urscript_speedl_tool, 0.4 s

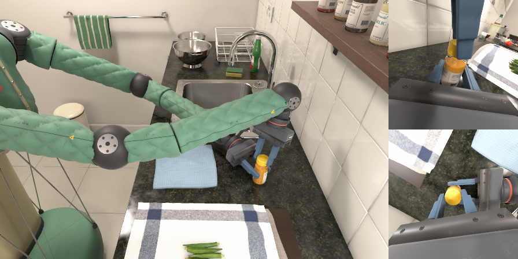R 219 588 645, -19 97 -17, -67 0 74, 38. L 221 646 641, 55 16 -82, -83 0 -56, 42. Camera 1603, 0 59 81, 100 1 0

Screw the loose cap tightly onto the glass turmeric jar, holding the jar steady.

speedl(in_tool([0.000, 0.000, 0.001, -0.47, 0.00, 1.74]), a=5) # right
rq_move(181) # right
speedl(in_tool([0.000, 0.000, 0.000, 0.00, 0.00, 0.00]), a=5) # left
rq_move(181) # left
